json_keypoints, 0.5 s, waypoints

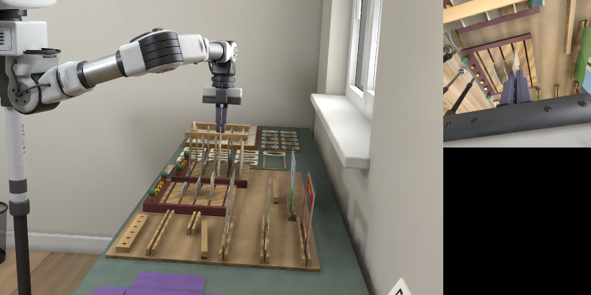R 700 241 208, 0 -12 -99, 100 0 0, 2. Base. Camera 816 -1447 526, -6 97 -22, 100 7 3
{"arm": {"points": [700.2, 256.1, 327.1, 688.6, 241.3, 208.1, 710.9, 241.2, 208.0]}, "base": [0.0, 0.0, 0.000]}

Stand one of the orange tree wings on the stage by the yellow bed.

{"arm": {"points": [687.4, 252.0, 305.6, 677.6, 239.8, 186.2, 697.7, 239.7, 186.3]}, "base": [-0.5, -0.3, 0.000]}
